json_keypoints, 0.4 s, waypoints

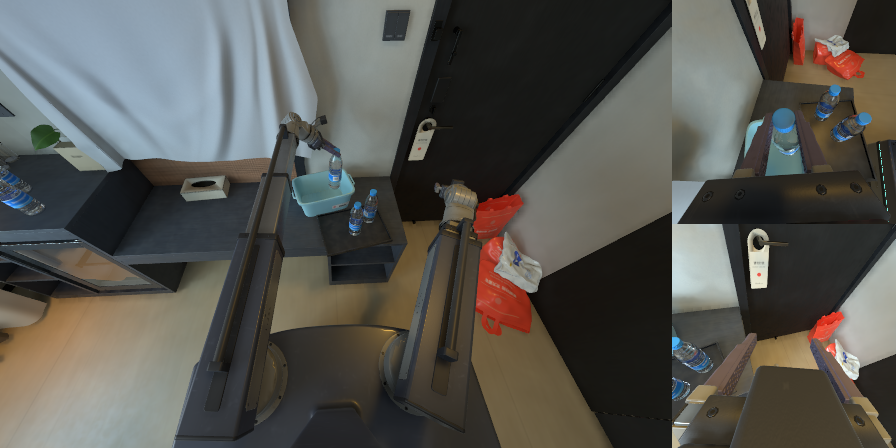R 592 -447 403, 74 -38 -56, -39 -92 10, 80. L 864 -48 372, 21 -70 -69, -97 -25 -4, 30. Camera 34 -4 988, 58 -3 -81, -5 -100 0
{"right": {"points": [503.1, -402.3, 470.1, 611.2, -401.7, 398.0, 572.2, -493.2, 408.1]}, "left": {"points": [838.8, 35.3, 454.8, 839.4, -54.5, 371.4, 887.9, -41.9, 373.2]}}

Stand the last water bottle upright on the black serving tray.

{"right": {"points": [503.3, -402.5, 462.1, 611.5, -401.9, 390.1, 572.4, -493.4, 400.1]}, "left": {"points": [694.0, 56.1, 447.6, 707.1, -32.6, 367.3, 726.8, -27.5, 367.4]}}
